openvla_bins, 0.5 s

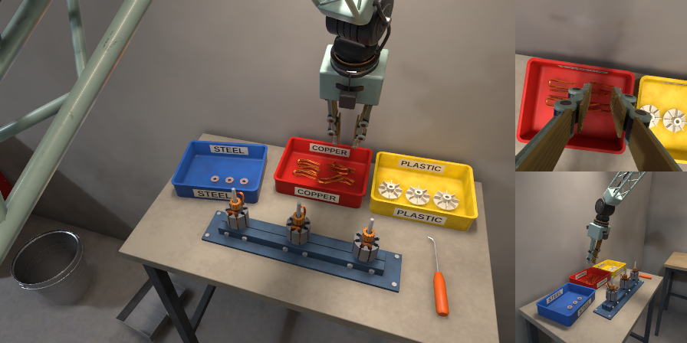R 217 -86 889, 14 52 84, 95 18 -27, 33. Base. Camera 701, -6 -72 -69

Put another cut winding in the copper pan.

122 158 36 113 126 134 49 128 128 128
